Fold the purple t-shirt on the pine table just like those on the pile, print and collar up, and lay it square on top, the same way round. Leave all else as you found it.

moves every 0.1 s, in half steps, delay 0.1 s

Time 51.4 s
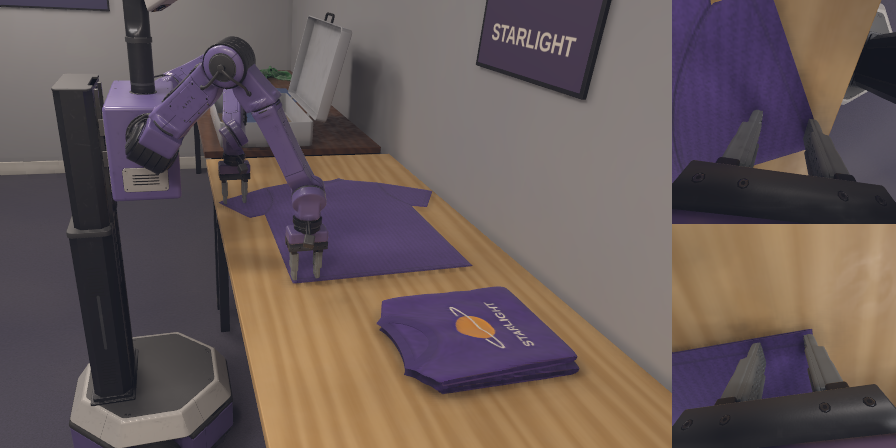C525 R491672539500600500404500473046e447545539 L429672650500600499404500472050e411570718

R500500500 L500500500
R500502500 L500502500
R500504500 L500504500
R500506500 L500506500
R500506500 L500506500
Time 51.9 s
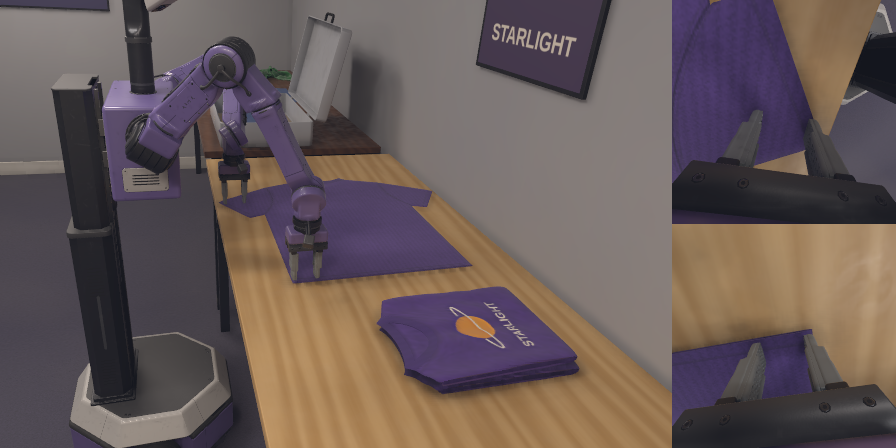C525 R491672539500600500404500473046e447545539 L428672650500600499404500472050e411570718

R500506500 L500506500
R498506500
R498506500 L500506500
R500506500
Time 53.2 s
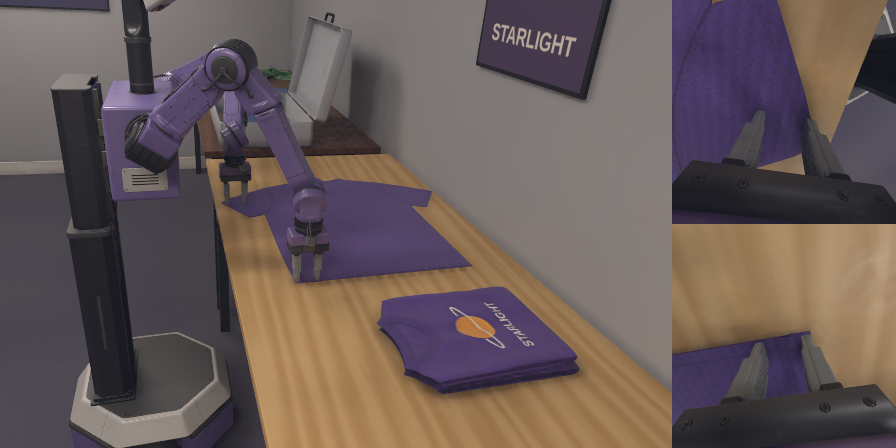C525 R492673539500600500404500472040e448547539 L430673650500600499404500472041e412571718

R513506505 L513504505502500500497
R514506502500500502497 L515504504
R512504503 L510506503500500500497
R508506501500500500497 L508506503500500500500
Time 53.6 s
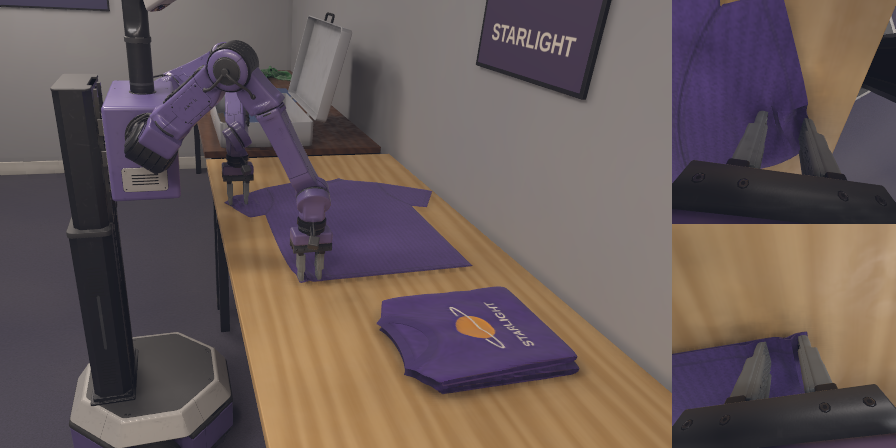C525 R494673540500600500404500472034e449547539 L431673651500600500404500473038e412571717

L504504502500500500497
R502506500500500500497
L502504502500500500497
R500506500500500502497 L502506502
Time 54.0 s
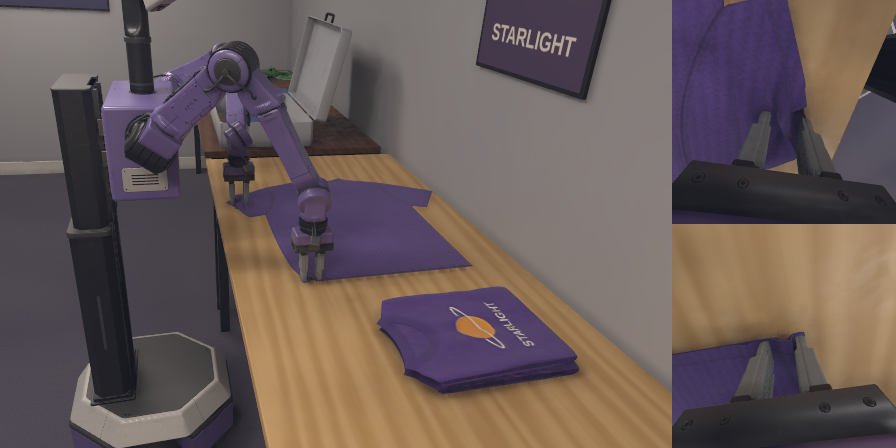C525 R494673540500600500404500472028e449548540 L432673651500600499404500473030e412571718

L502506502500500500497
R500504500500500502497 L502504500
L502504500502500500497
R500506500500500500497
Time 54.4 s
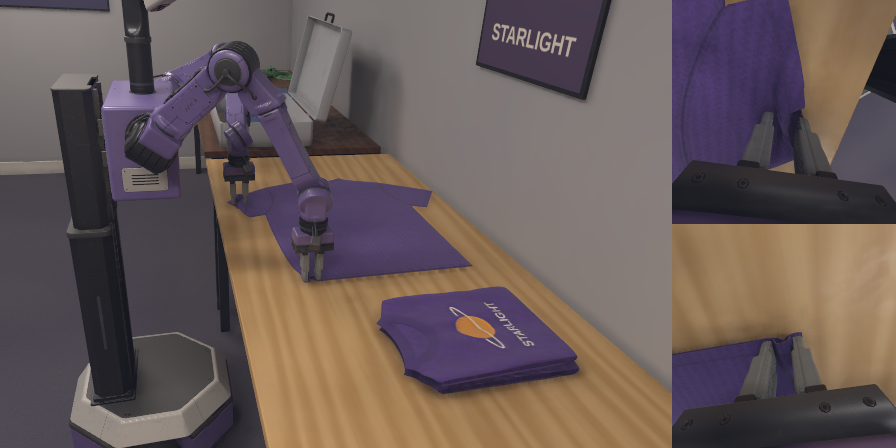C525 R495673540500600500404500472022e449548539 L432673651500600499404500473024e412571718

L500504500500500500497
R500504500500500500497
L500504502500500500497
R500506500500500502497
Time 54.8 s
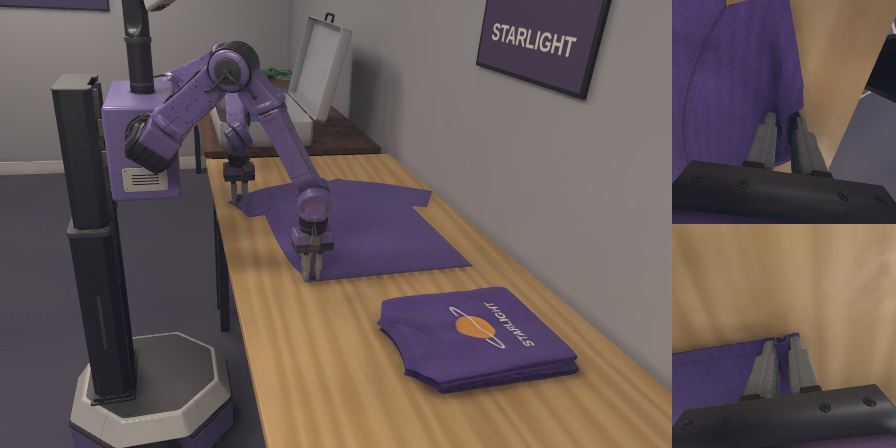C525 R495673540501600500404501472017e449548540 L432673651500600499404500473021e412571718

L500504500500500500497
R498506498500500502497
L500504500500500500497
R498506498500500500497
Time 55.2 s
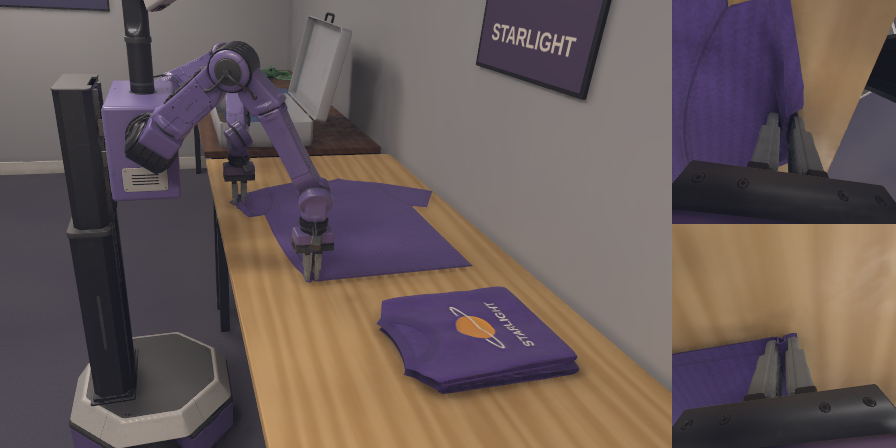C525 R495673540500600500404500472011e449548540 L432673651500600499404500473016e412571718

L500504500500500500497
R500506500500500500497
R500506500500500502500 L500504500500500502497
hold
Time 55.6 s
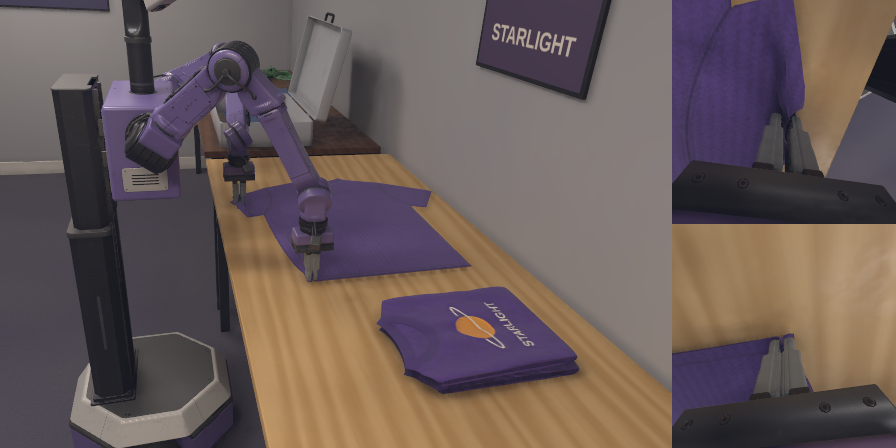C525 R495673540501600500404501472004e449548539 L432673651501600499404500473010e412571718

L502504500500500502497
L500504500500500500500
R500506500500500500508
R500506498500500500504
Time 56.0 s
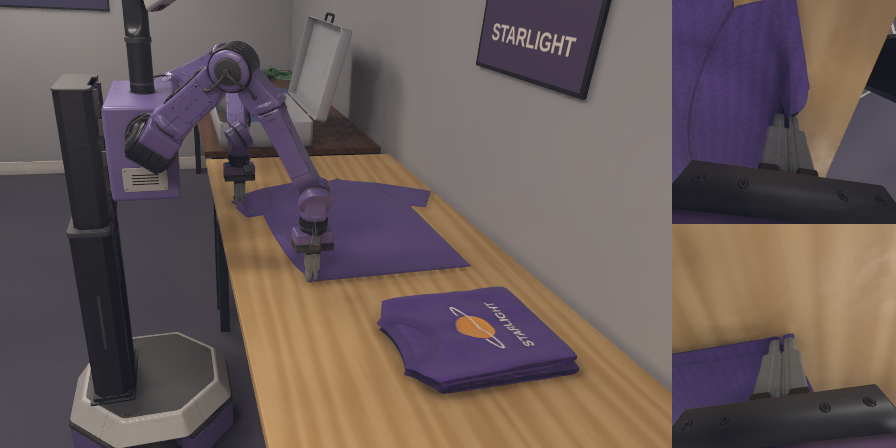C525 R495673540500600500404500472004e449548539 L432673651500600499404500473004e412571718

hold
L500504500500500500504
hold
R500506500500500502500
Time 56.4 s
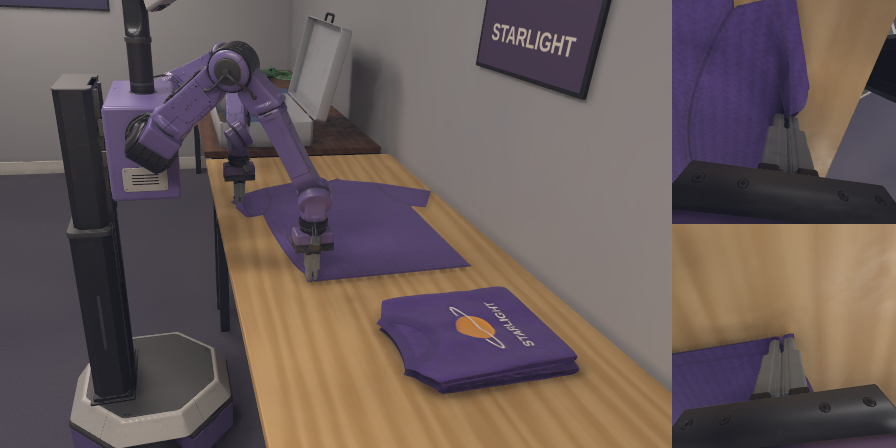C525 R495673540501600500404501472004e449548539 L432673651500600499404500473004e412571718

hold
hold
hold
R494502497 L496498498500500504500
R487496495500500502500 L490492497501500508500
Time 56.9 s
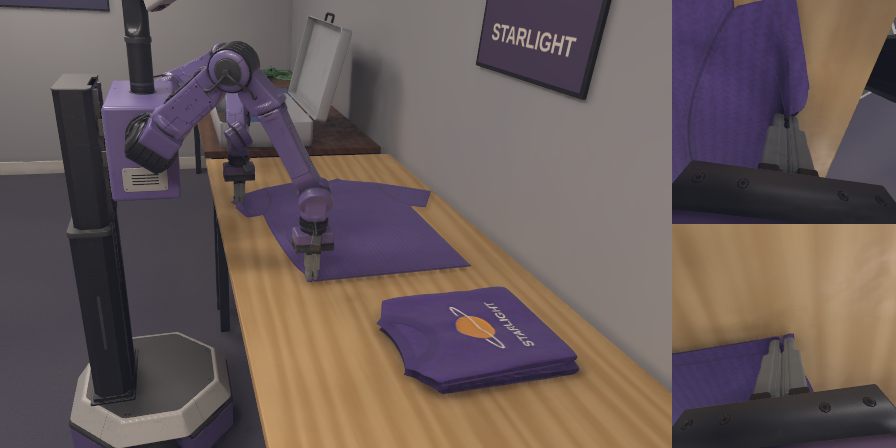C525 R495673540500600500404500472004e449548539 L432673651500600499404500472004e412571718

R481494494500500504500 L483486496501500510500
R477490493501500506500 L479484494499500510500
R475488493499500506500 L475482493497500510500
R473488493 L473482493495500513500
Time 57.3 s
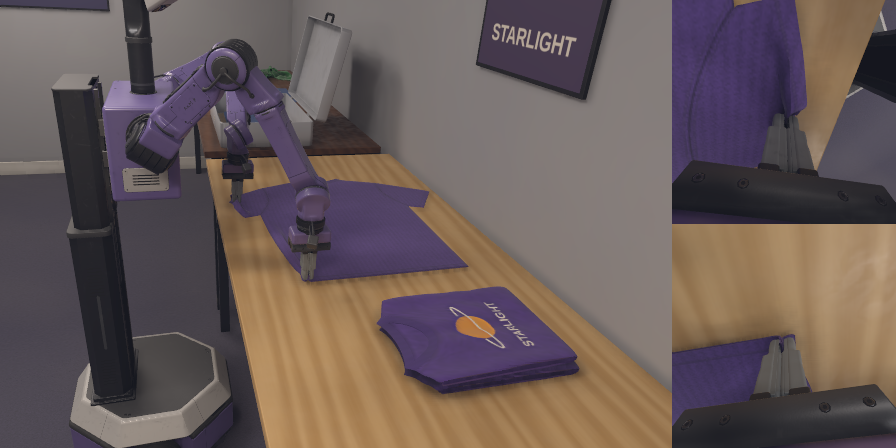C525 R492673539498600500404498472004e448546539 L430671650496600500404496472004e411571718

R471490493497500506500 L471484491495500513500
R469492492 L467488490496500515500
R464496488499500508500 L465494490496500515500
R462498488499500506500 L463498490496500517500
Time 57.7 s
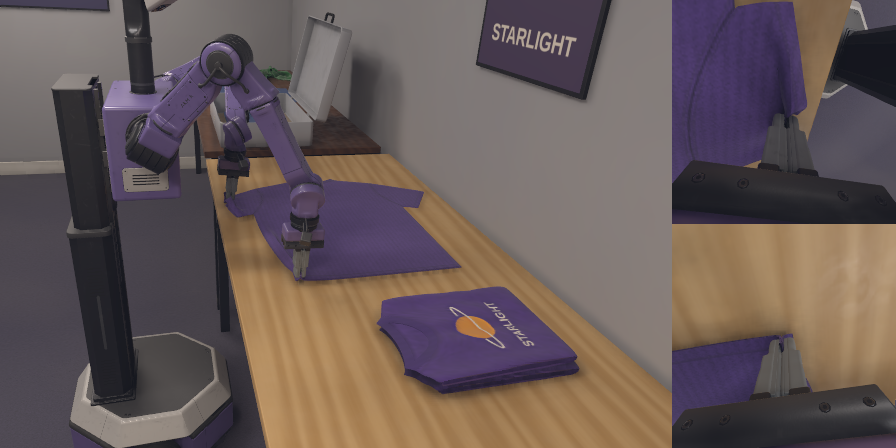C525 R486670538495600499404495472004e446544539 L424668649487599497405487473004e410571719

R462500488497500508500 L462500488496500519500
R461500490497500508500 L460500489494500519500
R460500489497500508500 L460500489494500519500
R458500489499500508500 L458500489494500519500
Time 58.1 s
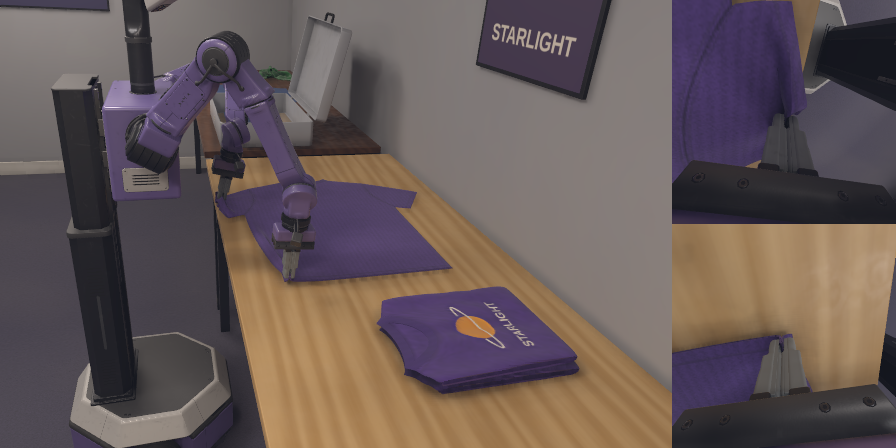C525 R480670536490599498404490472004e444543539 L418668647477597494407476473004e410573720

R458498487497500508500 L456500487494500519500
R458500487497500508500 L458500487494500519500
R458500487497500508500 L458500489494500519500
R458500489497500508500 L460500489494500519500
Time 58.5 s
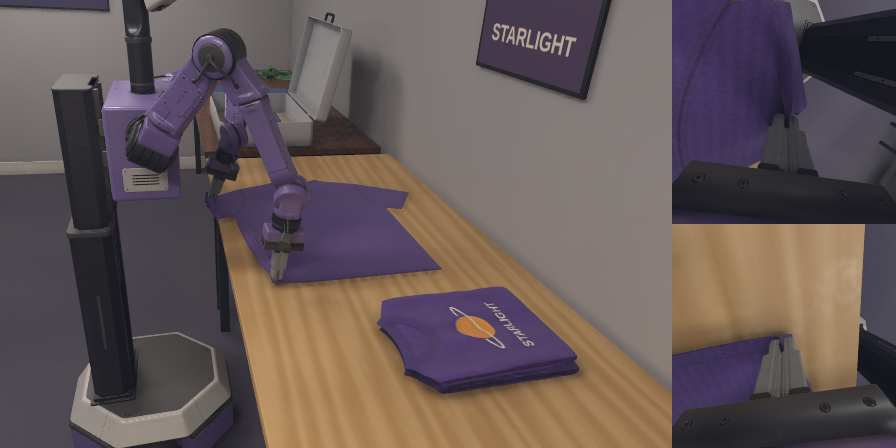C525 R472670533486599496405485472004e442541539 L410668645466594491410465474004e411575721

R461500490499500508500 L460500489496500517500
R462500488497500508500 L460500489496500517500
R465500490 L463500490496500517500
R465500490497500506500 L465500490496500517500
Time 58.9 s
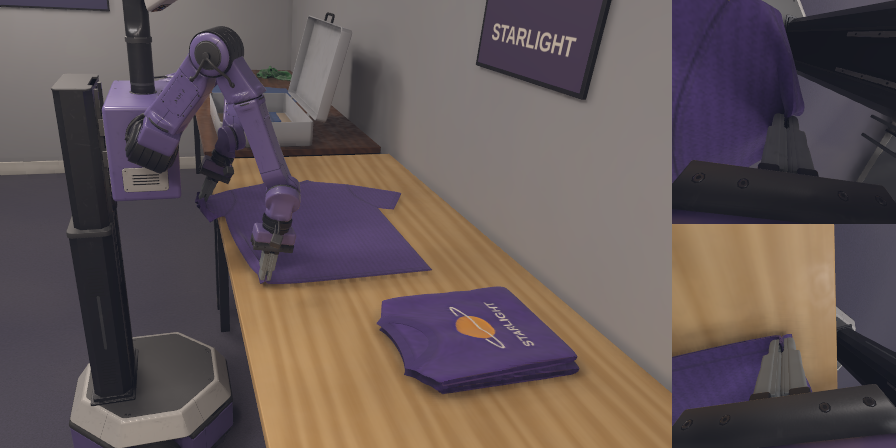C525 R466670532482598495406481472004e441540538 L404668643458590489414456475004e412578721

R469500492499500506500 L469500492496500515500
R469500492499500506500 L471500491495500513500
R475500491499500506500 L473500493495500513500
R477500493 L475500493497500510500
